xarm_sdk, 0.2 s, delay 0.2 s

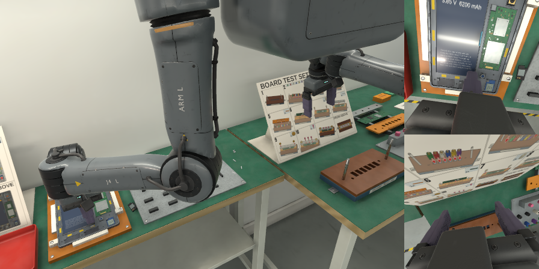R 238 -351 174, 1 -20 -98, -4 -98 20, 94. L 276 461 34, 10 -1 -99, -3 -100 0, 0. Base. Camera -362 405 587, 78 -38 -49, -46 -89 -6
right.set_servo_cartesian([238.3, -350.7, 174.4, 168.2, -0.9, -2.2])
right.set_gripper_position(850)
left.set_servo_cartesian([275.5, 460.9, 34.2, 179.8, -5.9, -1.5])
left.set_gripper_position(0)
base.move(0.0, 0.0, 0.0)

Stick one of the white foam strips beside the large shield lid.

right.set_servo_cartesian([238.3, -350.8, 174.5, 168.2, -0.9, -2.2])
left.set_servo_cartesian([275.6, 461.1, 42.0, 179.9, -5.9, -1.5])
left.set_gripper_position(213)
base.move(0.1, 0.1, 0.0)
